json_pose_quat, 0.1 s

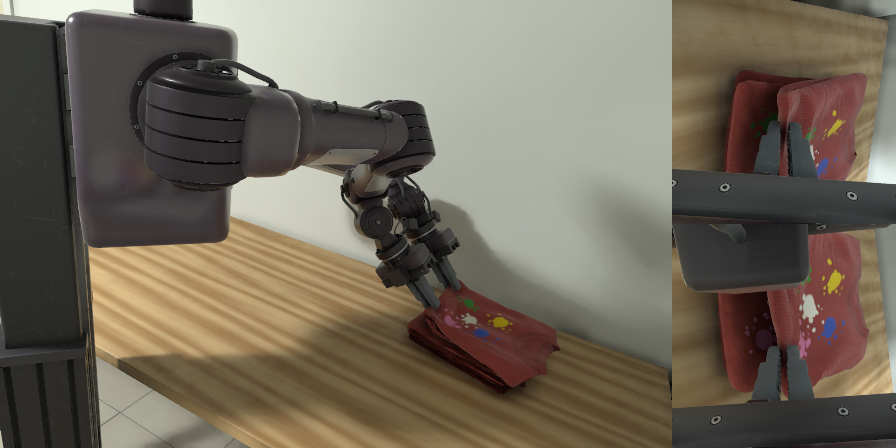R 569 10 88, 57 -39 -72, 37 -67 65, 6. L 658 65 89, 44 -48 -76, 37 -67 64, 7. Base. Camera 13 -706 581, 38 85 -37, 92 -36 12
{"right": {"position": [0.569, 0.010, 0.088], "rotation": [0.294, 0.884, 0.283, 0.227], "gripper": 0.006}, "left": {"position": [0.658, 0.065, 0.089], "rotation": [0.312, 0.900, 0.259, 0.157], "gripper": 0.007}, "base": [0.000, 0.000, 0.000]}

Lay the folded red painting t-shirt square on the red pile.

{"right": {"position": [0.566, 0.014, 0.083], "rotation": [0.293, 0.885, 0.283, 0.225], "gripper": 0.007}, "left": {"position": [0.656, 0.069, 0.084]}}
